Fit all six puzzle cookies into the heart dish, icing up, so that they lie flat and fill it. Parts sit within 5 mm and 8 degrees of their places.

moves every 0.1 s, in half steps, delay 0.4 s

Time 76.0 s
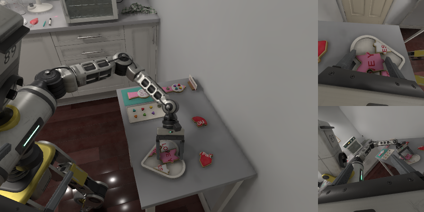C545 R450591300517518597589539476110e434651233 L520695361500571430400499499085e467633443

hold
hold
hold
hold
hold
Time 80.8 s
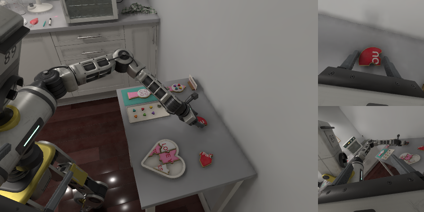C545 R450591300517518597589539476110e434651233 L561698419568571519527500404069e468628442

hold
L500500500500500500497
hold
L500500500500500500497
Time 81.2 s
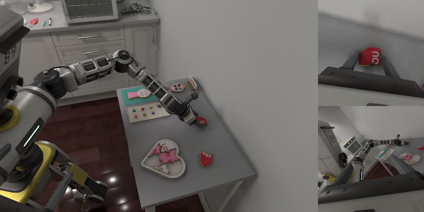C545 R450591300517518597589539476110e434651233 L561698419568571519527500404065e468628442

hold
L500500500500500500497
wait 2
L499488498500502500500
L495474493500506500500
L488458477500518500500
L478448457500532500500
L468454439500546500500e471472531
L460466427500556500500e475474526
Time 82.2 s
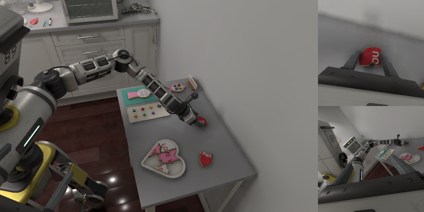C545 R450591300517518597589539476110e434651233 L561696418568571519526500403064e467628443

L458480422500558500500
L458486422498560501500
L458494422499560503500
L459494421500560500500
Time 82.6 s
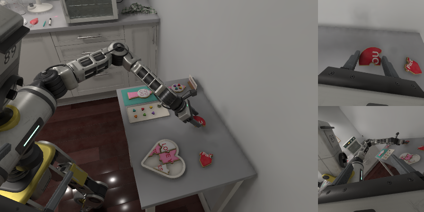C545 R450591300517518597589539477110e434651233 L555687408571571500500500400064e463623448

L459498419500560500500
L458500422500562500500
L458504422500562500500
L457506420500562500500
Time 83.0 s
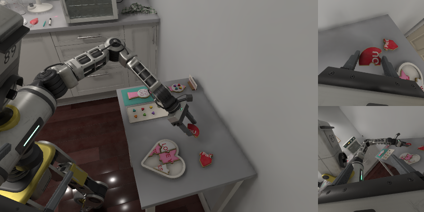C545 R450591300517518597589539476110e434651233 L546684391563571470457500410064e459620451

L457508420500560500500
L458510424500560500500
L461516431500554500500
L466520440500546500500
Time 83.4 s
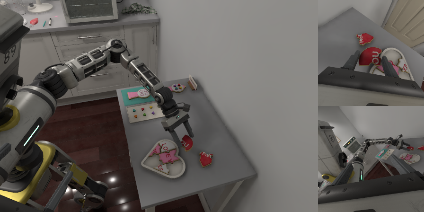C545 R450591300517518597589539476110e434651233 L537684374544571445422500437064e461620450

L477522457499532498500
L487522475499520498500
L494518489500510500500
L497510497
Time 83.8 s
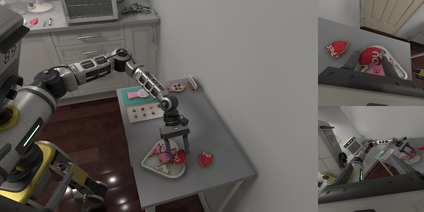C545 R450591300517518597589539476110e434651233 L529687359519571432404500473064e466628444

hold
hold
hold
L502502499
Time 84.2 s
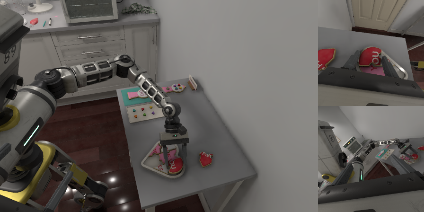C545 R450591300518518597589539476110e434651233 L526691354509571430401500486064e470633439

L504506499502498499500
L502510499
L500512500
L500510500
L500506500
hold
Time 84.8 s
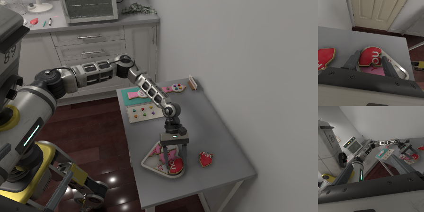C545 R450591300517518597589539476110e434651233 L526692354510571431401500486064e470633439

L500502500500500500507
hold
hold
hold
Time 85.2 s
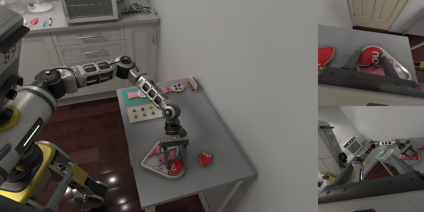C545 R450591300517518597589539476110e434651233 L527694354510572431401500485064e470634438

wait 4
L503486501500496500500
L508474504500490500500e496476508
L524466508500474500500e495464510
Re499500498 L541466515500456500518e496456508
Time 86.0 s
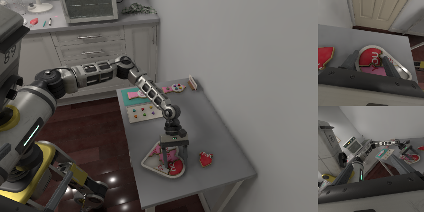C545 R450591300517518597589539476110e434651233 L527694354510572431401500485071e470634438

L548474517500446500500e500448500
L551484518500442500500
L548494515498446501500
L541498515498452501500
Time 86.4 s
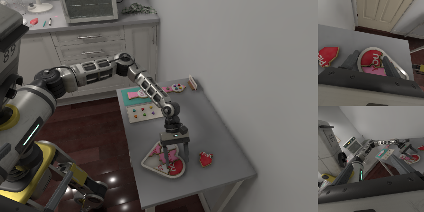C545 R450591300518518597589539476110e434651233 L529690355517572432403500476071e470630440

L537500515500456500500e511462471
L539500514500454500500e511506483
L546506516500448500500e512532487
L552508520497444499500e517534477
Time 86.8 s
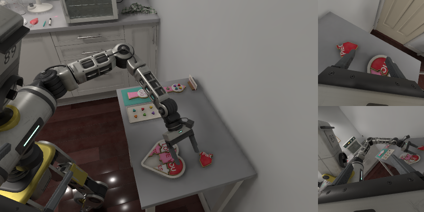C545 R450591300517518597589539476110e434651233 L539686358542571444420500440089e471618437

L548510517497446499500
L539516514499456498500
L527522510500470500500
L515522507500482500500
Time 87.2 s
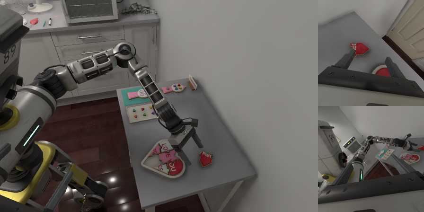C545 R450591300517518597589539476110e434651233 L548686361558572461444500417089e473616432

L508514504
L500506500500498500500
L499502498
hold
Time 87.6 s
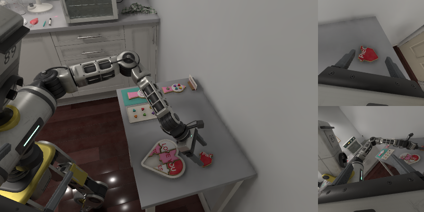C545 R450591300517518597589539476110e434651233 L556690364568571481473500404089e477622426

hold
hold
L508502497500500500497
L514508497
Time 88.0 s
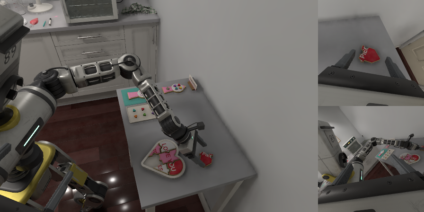C545 R450591300518518597589539476110e434651233 L557692365569571483477500403089e477623425

L515518495500500500497
L509526497
L506524498
L502518499
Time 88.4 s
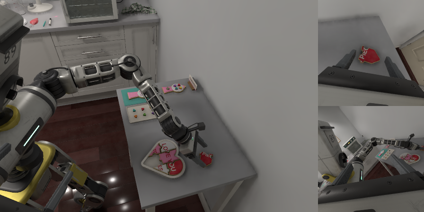C545 R450591300517518597589539476110e434651233 L558692364569571483477500403086e478624424

L500510500
hold
hold
L501502502500498500497
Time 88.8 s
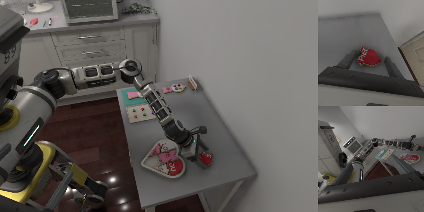C545 R450591300517518597589539476110e434651233 L560697364568571483477500403082e479627422

hold
L500500500500500500497
hold
L500500500500500500497
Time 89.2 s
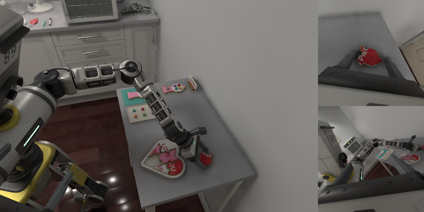C545 R450591300517518597589539476110e434651233 L560698364569571483477500403081e479628421

hold
L500500500500500500497
hold
L500500500500500500497
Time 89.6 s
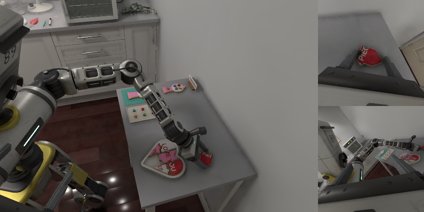C545 R450591300517518597589539476110e434651233 L560698364569571484477500403073e479628421

hold
L500500500500500500497
hold
L500500500500500500497
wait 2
L496486499500502500500e499486504
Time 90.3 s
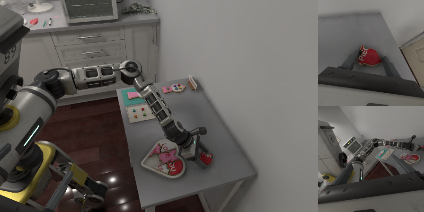C545 R450591300517518597589539476110e434651233 L560698364569571484477500403070e479628421

L489470500500504500497e497474510
L470452498500514500500
L444448497500524500500
L424454495500532500500
L413470494500538500500e464470561
L409486494500540500500e463478558
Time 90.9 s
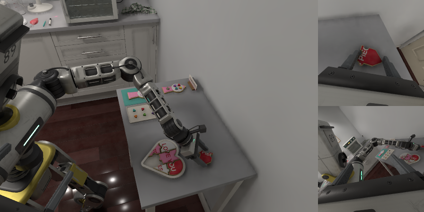C545 R450591300517518597589539476110e434651233 L558694364568571482475500403070e478625423

L409492494500540500500e462482554
L408498492500540500500e464494549
L406502493499540503500e463506547
L407506495499540503500e463516545
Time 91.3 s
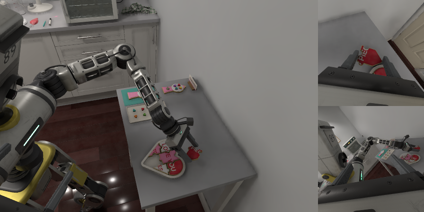C545 R450591300517518597589539477110e434651233 L542685363562571466452500412070e472618435

L409510494500540500500e461522546
L417514493500538500500e466520537
L428518494500532500500
L448524497500524500500
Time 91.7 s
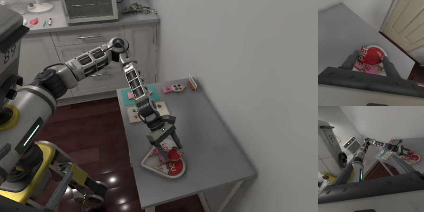C545 R450591300517518597589539477110e434651233 L522685361549571449429499430070e464617446

L465526497501516502500e494518506
L482520498
L494512500500502500500
hold
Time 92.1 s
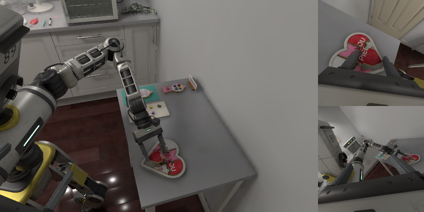C545 R450591300517518597589539477110e434651233 L505688360536570439414500450070e457621453

hold
hold
L502502499
L501506497499500503500
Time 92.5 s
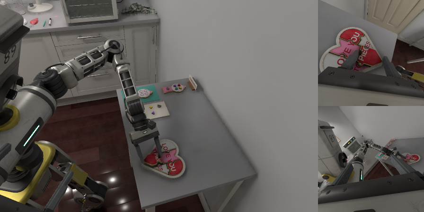C545 R450591300517518597589539476110e434651233 L502692360532571437411500454070e456624454

L499508498
L500510500
L501508502
hold
L500502500
L500502500500500500507
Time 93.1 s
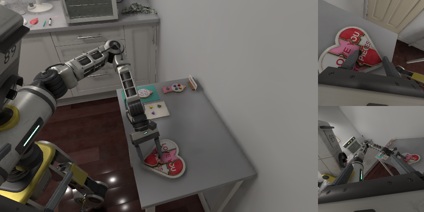C545 R450591300517518597589539476110e434651233 L502693360531571437411498454070e457624454

hold
hold
hold
hold
